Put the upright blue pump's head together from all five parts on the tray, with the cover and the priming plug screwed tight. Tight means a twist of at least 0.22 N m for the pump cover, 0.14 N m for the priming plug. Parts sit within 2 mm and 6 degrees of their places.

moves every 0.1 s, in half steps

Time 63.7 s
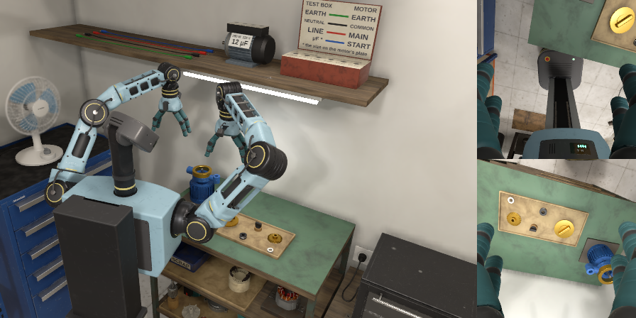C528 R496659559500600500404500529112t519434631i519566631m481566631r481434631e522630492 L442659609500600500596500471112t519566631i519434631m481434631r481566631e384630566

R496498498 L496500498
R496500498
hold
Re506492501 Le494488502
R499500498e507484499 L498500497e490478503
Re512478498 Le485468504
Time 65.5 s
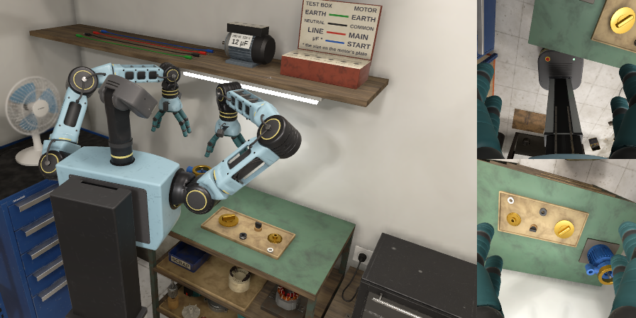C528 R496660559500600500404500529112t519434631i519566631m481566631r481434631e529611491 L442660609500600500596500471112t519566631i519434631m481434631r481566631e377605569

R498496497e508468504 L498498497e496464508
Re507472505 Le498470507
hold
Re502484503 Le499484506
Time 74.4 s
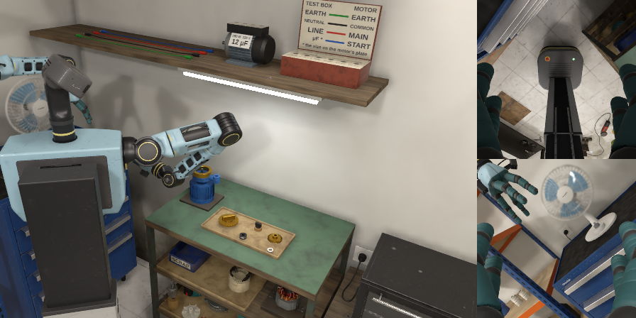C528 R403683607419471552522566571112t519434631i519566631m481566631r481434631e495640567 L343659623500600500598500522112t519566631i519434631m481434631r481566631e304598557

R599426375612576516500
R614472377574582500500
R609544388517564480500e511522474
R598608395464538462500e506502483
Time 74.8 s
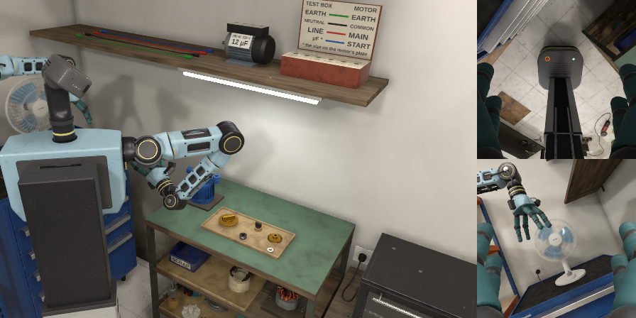C528 R420682588441454566554538575112t519434631i519566631m481566631r481434631e497646564 L343659623500600500598500522112t519566631i519434631m481434631r481566631e304598557

R592642394430516453500e504480486
R597644381415506451500e499470495
R605628367409506453500e497464498
R614604354409506453500e493458503
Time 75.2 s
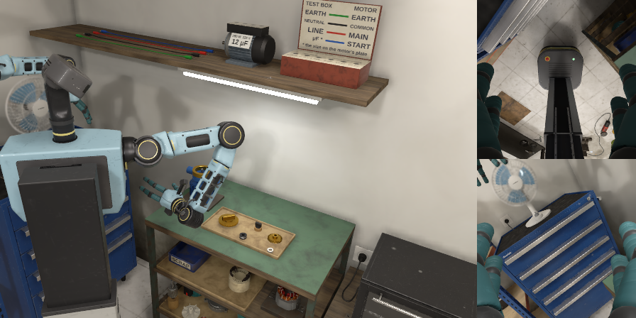C528 R436705570440504580570551550112t519434631i519566631m481566631r481434631e497643562 L343659623500600500598500522112t519566631i519434631m481434631r481566631e304598557

R619578345411508451500e490458501
R620552339414510453500e491452504
R618530338417512452500e489452503
R616508341420512454500e486452503
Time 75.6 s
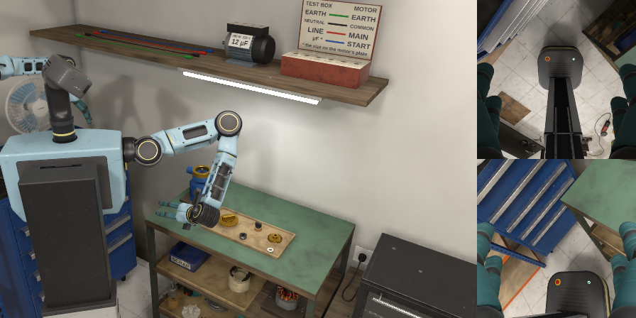C528 R456715544452555568585548522112t519434631i519566631m481566631r481434631e496636562 L343659623500600500598500522112t519566631i519434631m481434631r481566631e304598557

R609488346425514457500e486454508
R603470352429516459500e484456507
R596458359434518463500e485458502
R594454363436516464500e485458502
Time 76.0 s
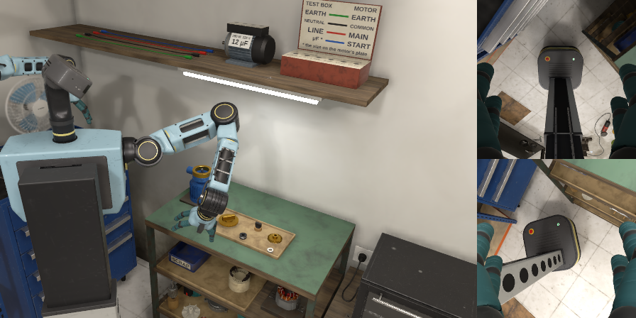C528 R473711521472585544595532499112t519434631i519566631m481566631r481434631e494629563 L343659623500600500598500522112t519566631i519434631m481434631r481566631e304598557

R595454366436516464500e483458501
R594460370436514466500e482458499
R588466385444514469500e484462495
R576472405453512474500e487468495
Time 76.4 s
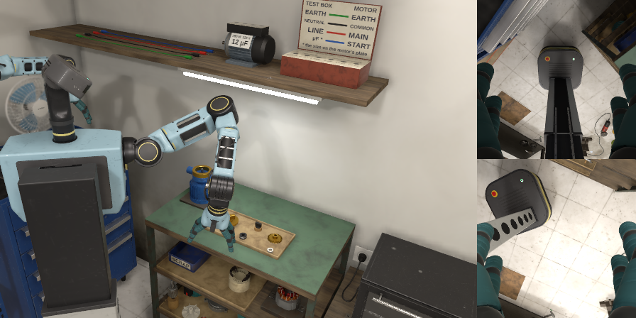C528 R486706502489598519598514486112t519434631i519566631m481566631r481434631e492623562 L343659623500600500598500522112t519566631i519434631m481434631r481566631e304598557

R561476425464510478500e490476497
R546482443473508484500e492482498
R529488464481506489500e494488499
R515492479
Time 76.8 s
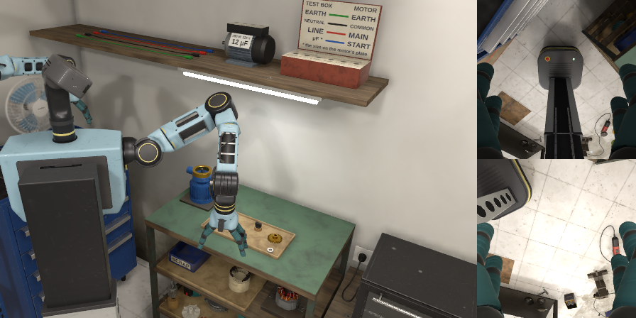C528 R495703492499600502598501479112t519434631i519566631m481566631r481434631e490620561 L343659623500600500598500522112t519566631i519434631m481434631r481566631e304598557

hold
hold
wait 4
R499500495
R497500493
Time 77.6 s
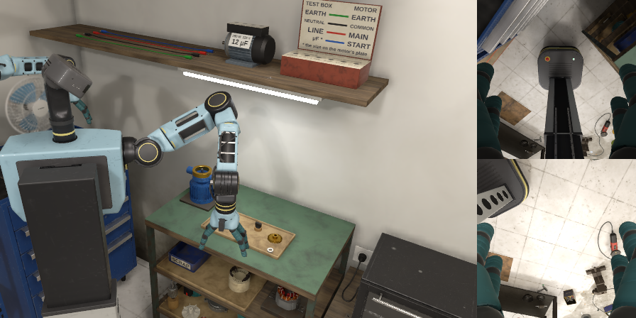C528 R496703491500600500598500479112t519434631i519566631m481566631r481434631e490620561 L343659623500600500598500522112t519566631i519434631m481434631r481566631e304598557

hold
hold
hold
R507502511t500504500i500495500m500495500r500505500e495502513
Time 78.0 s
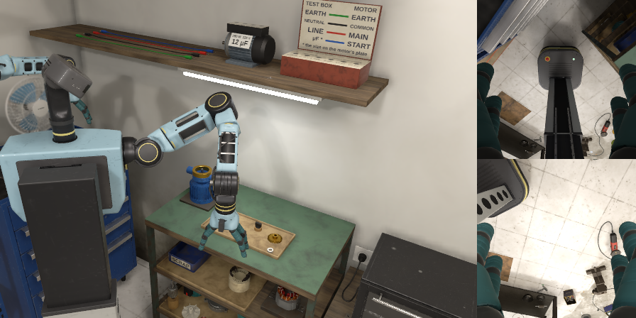C528 R496703491500600500598500479112t519434631i519566631m481566631r481434631e490620561 L343659623500600500598500522112t519566631i519434631m481434631r481566631e304598557

R517506529t500512500i500488500m500488500r500512500e491504527
R532510552t500512500i500488500m500488500r500512500e480496541
R544516571t500511500i500489500m500489500r500511500e470484545
R557522592t500511500i500489500m500489500r500511500
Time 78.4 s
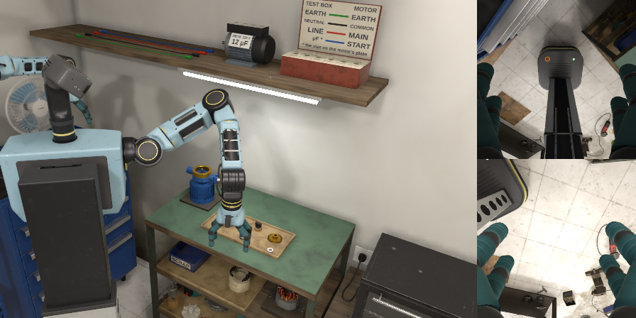C528 R500705498500600499598500479090t519447631i519553631m481553631r481447631e488619567 L343659623500600500598500522112t519566631i519434631m481434631r481566631e304598557

R566524607t500511495i500489497m500489497r500511497
R573526619t500511490i500489492m500489492r500511492
R577526624t500516482i500486485m500486485r500514485
R578528626t500514485i500485483m500485483r500515483
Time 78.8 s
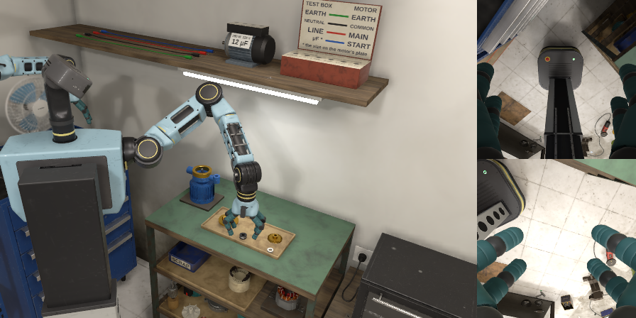C528 R514709519499600499598501479052t519467617i519536622m481536622r481464622e481616575 L343659623500600500598500522112t519566631i519434631m481434631r481566631e304598557

R578528626t500510489i500488487m500488487r500512487
R578528626t500508494i500491490m500491490r500509490
R578528626t500501500i500500499m500500499r500500499e490510520
R578528626t500503498i500494497m500494497r500506497
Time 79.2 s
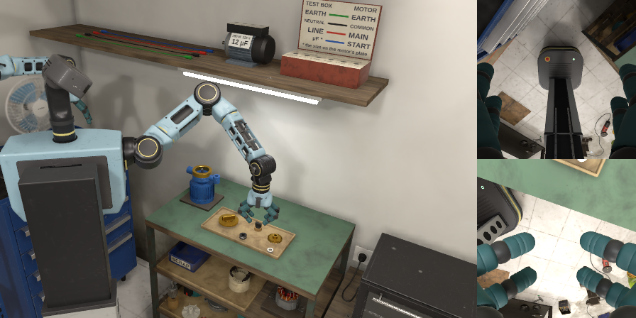C528 R527714539499600499598501479036t519475611i519527612m481527612r481473612e478618580 L343659623500600500598500522112t519566631i519434631m481434631r481566631e304598557

R577526624t500502499i500497498m500497498r500503498
R573524616i500498498m500498498r500502498
R564522604i500498499m500498499r500502499
R551518582
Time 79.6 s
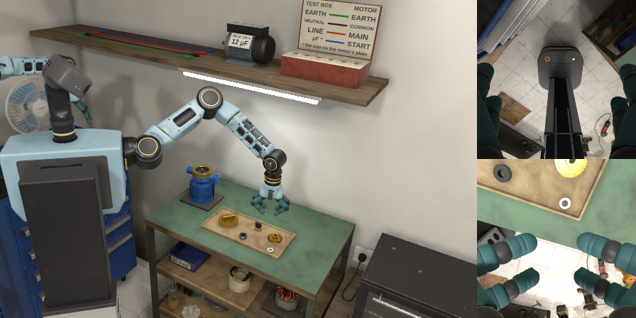C528 R538719558499600499598501479030t519478609i519523609m481523609r481477609e478622583 L343659623500600500598500522112t519566631i519434631m481434631r481566631e304598557

R537512562e513518498
R523506535
R511502516
hold
